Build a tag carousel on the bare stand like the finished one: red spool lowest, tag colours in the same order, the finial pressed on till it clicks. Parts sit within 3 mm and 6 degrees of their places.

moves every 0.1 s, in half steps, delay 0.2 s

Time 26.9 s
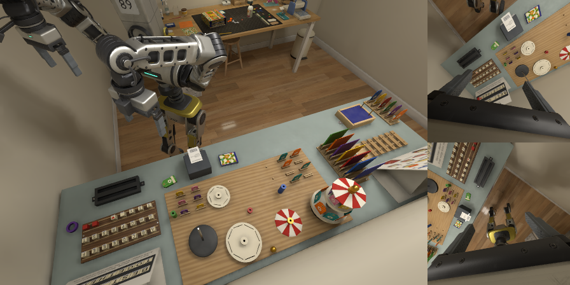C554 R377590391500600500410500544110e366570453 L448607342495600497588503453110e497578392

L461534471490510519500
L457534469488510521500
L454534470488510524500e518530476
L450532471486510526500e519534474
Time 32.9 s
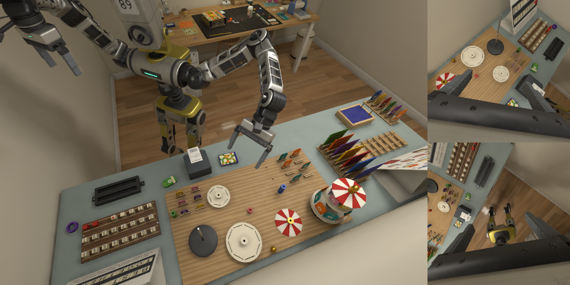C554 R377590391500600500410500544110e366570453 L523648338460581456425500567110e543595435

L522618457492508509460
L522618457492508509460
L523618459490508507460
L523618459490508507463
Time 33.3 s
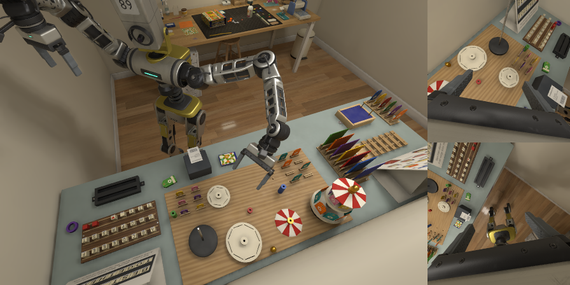C554 R377590391500600500410500544110e366570453 L528674329452575454430499572093e550611425

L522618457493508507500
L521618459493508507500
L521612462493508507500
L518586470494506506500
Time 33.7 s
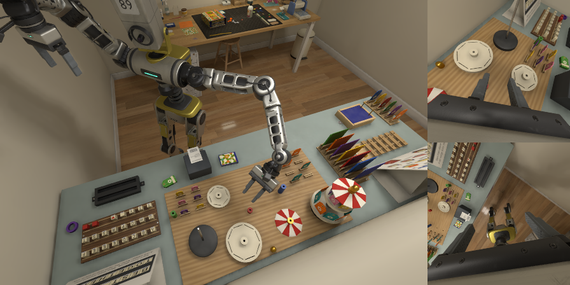C554 R377590391500600500410500544110e366570453 L533700319444569453435500576040e550629411

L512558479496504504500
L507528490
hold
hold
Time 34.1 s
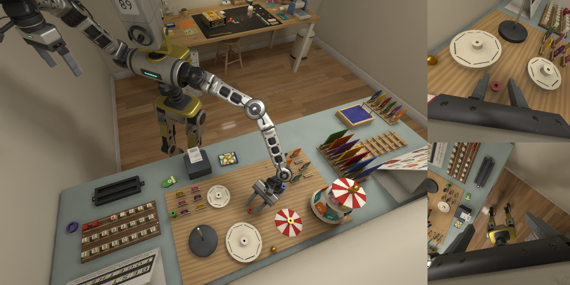C554 R377590391500600500410500544110e366570453 L536717313439564453439500579040e541646395

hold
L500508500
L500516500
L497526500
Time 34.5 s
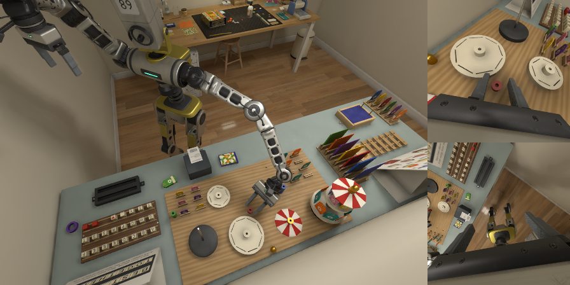C554 R377590391500600500410500544110e366570453 L536717313440564453439500579040e541646395

L499532499
L500528500
L500516500
hold
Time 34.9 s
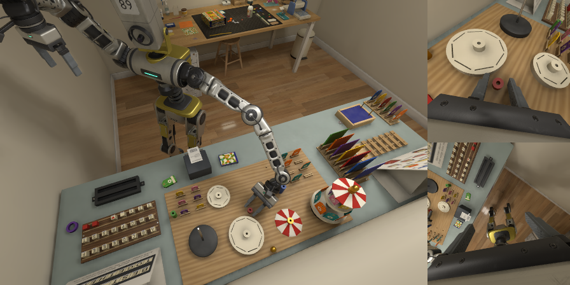C554 R377590391500600500410500544110e366570453 L536723313440564453439500579040e538651393

hold
L500500500499500499460
hold
hold
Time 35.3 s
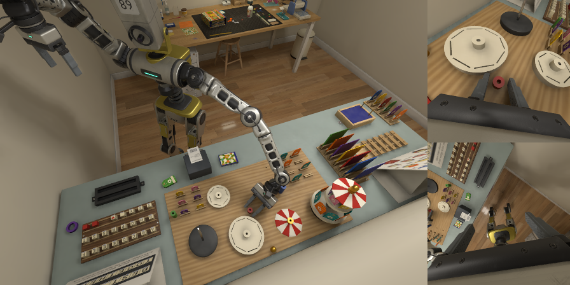C554 R377590391500600500410500544110e366570453 L536724313440564453439500579040e538652393

hold
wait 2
L499490499
L494474497
L484450490500498500500
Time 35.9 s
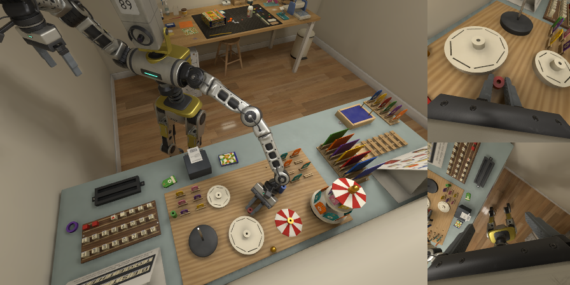C554 R377590391500600500410500544110e366570453 L536724313440564453439501579023e538651393

L470428482501494501500
L456412474501492501500
L446404470500490500500
L443402467500490500500
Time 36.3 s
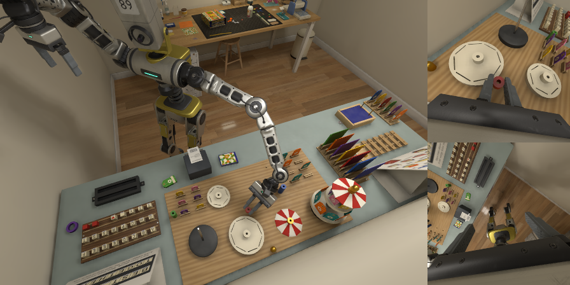C554 R377590391500600500410500544110e366570453 L530709310442565451436500577023e544641398

L443402467499490501500
L443402467499488501500
L443402464500488500500
L442402465501490501500
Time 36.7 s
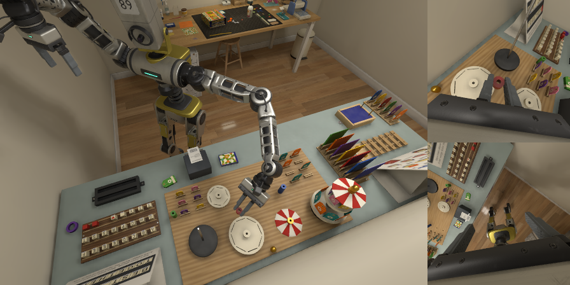C554 R377590391500600500410500544110e366570453 L519690303445564446430501572023e546636402

L442404465501488501500
L442408465500488500500
L436416463500488500500
L426440456500488500500
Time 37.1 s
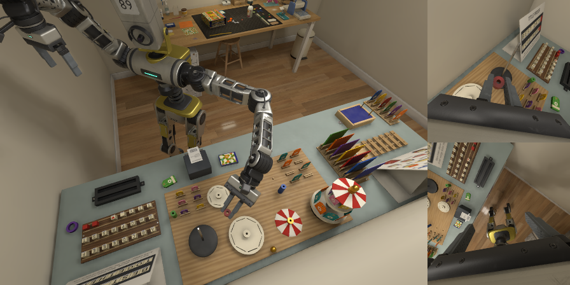C554 R377590391500600500410500544110e366570453 L504666295450564442424500565023e544636398

L419468452500488500500
L426498456500490500500e458504451
L442518465499492501500
L469522481
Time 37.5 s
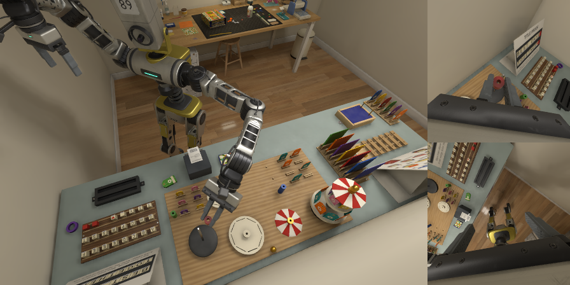C554 R377590391500600500410500544110e366570453 L488658285456565438419500558023e534638386

L490520493500498500500
hold
hold
hold
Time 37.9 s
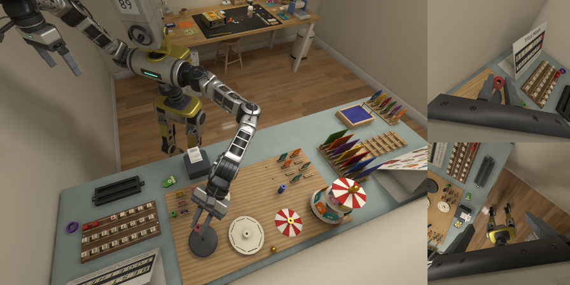C554 R378590391500600500410500544110e366570453 L484661282457564437417500556023e532639384

L501504501
L501506501
L500510500
L500512500
L500512500
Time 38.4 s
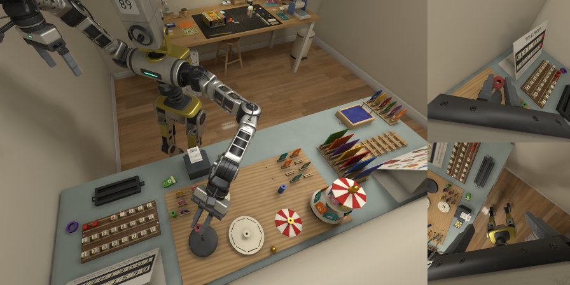C554 R377590391500600500410500544110e366570453 L484662282457564437417500556023e532639384

L500508500
hold
hold
hold
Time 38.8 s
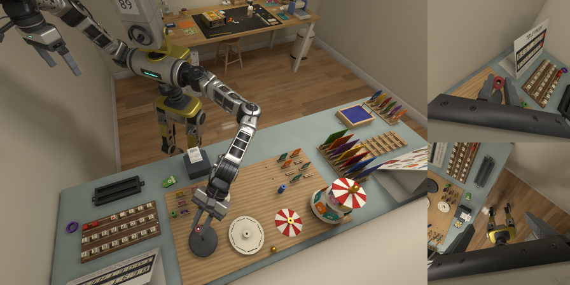C554 R377590391500600500410500544110e366570453 L484664282457564437417500556023e533640384

L500512500
L501528501
L501558501
L500584500
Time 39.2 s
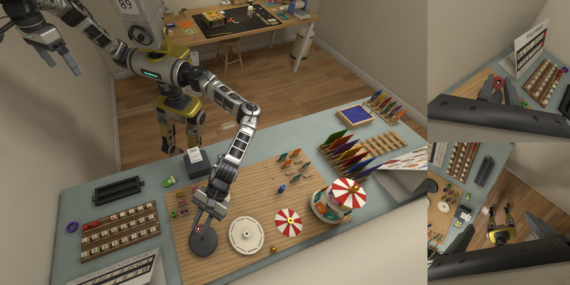C554 R377590391500600500410500544110e366570453 L484667282457564437417500556023e533640384

L501600499
L501606501
L501608501500498497500
L501608499
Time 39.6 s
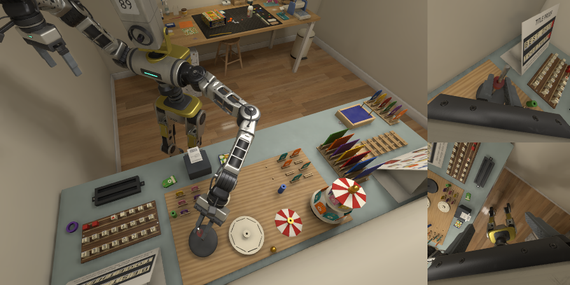C554 R377590391500600500410500544110e366570453 L484688283457564437418500557023e532646385

L501606499500500500500
L501600501
L501582501
L503560500
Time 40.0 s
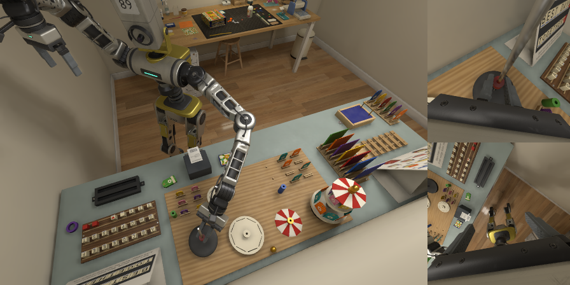C554 R377590391500600500410500544110e366570453 L484711283457565437417500556022e528654383

L503534500
L501514499
L501506499
hold
